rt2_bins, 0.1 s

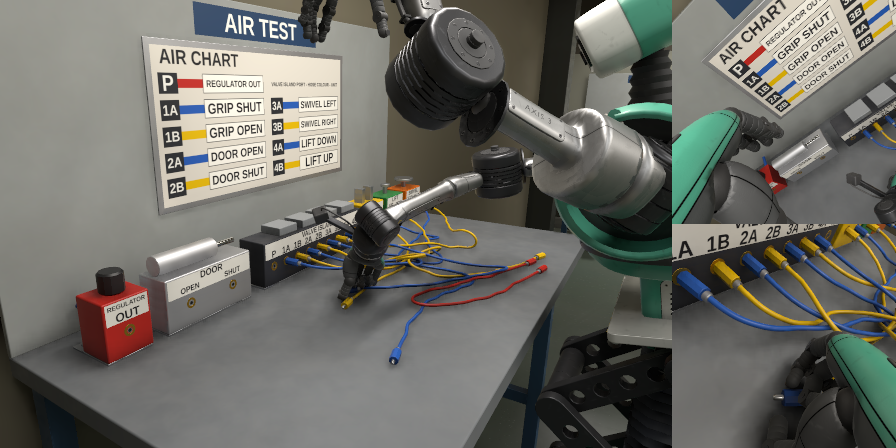R 541 142 0, 28 13 -95, 40 -92 -1, 16, tips 18 25 106, 17 69 108, 6 44 74, -10 40 66, -21 39 60. L 470 240 487, 0 0 -100, -100 0 0, 96, tips 15 12 123, 21 -106 124, 4 -106 125, -13 -107 122, -28 -104 102. Base. Camera 35 917 404, 54 -80 -27, -83 -56 0

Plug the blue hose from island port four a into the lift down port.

0 127 126 128 128 128 141 211 128 128 128 128 128 128 128 128 128 128 128 128 128 128 128 128 128 128 128 128 128 0 128 128 128 128 128 128 128 128 128 128 128 128 128 128 128 128 128 128
